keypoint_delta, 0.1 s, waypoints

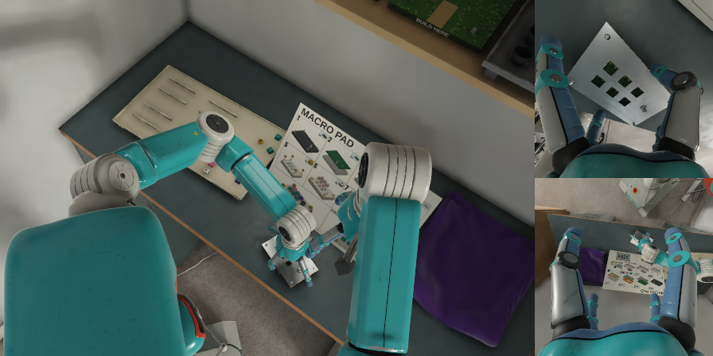R 163 686 269, 0 100 0, -26 0 97, 126, tips 0 -73 123, 72 0 123, 0 72 123, -72 0 123. L 107 1212 430, 1 100 0, 84 -1 54, 91, tips 0 53 123, 90 0 113, 0 -52 123, -90 0 113. Base. Camera 1245, 3 88 48, 100 -4 0

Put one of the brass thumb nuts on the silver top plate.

R500500500502500501497500499 L499492500498499497506501502t500499500i505500497m500499500r495500496 B500500500
